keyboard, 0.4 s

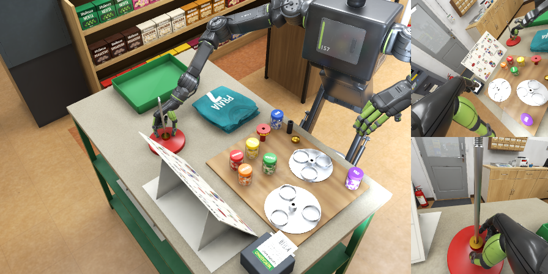R -221 1089 1055, 2 82 -57, -99 -5 -11, 30, tips 15 16 124, 15 78 126, 6 43 73, -10 41 63, -22 39 56. L 428 753 743, 1 100 0, 98 -1 21, 96, tips 15 12 123, 21 -106 124, 4 -106 125, -13 -107 122, -28 -104 102. Base. Camera 1955, -4 73 69, 100 6 0

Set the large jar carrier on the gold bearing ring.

R> d13 r26 w42 q2 x3 thumb 0 3 0 index 0 -4 0 middle 0 0 1 ring 0 0 2 little 1 0 2
